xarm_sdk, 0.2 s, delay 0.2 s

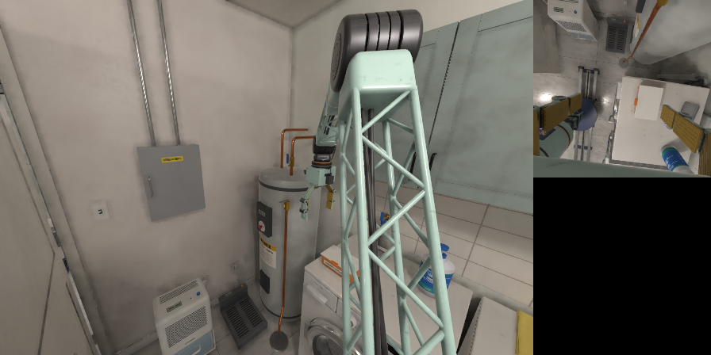R 551 -518 361, 0 0 -100, 0 -100 0, 176. Base. Camera 55 155 775, 78 -57 -27, -59 -81 0
arm.set_servo_cartesian([550.9, -518.5, 360.8, 180.0, 0.1, 0.0])
arm.set_gripper_position(849)
base.move(0.0, 0.0, 0.0)

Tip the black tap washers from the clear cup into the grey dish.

arm.set_servo_cartesian([542.5, -528.4, 348.6, 179.6, -1.5, -4.0])
arm.set_gripper_position(801)
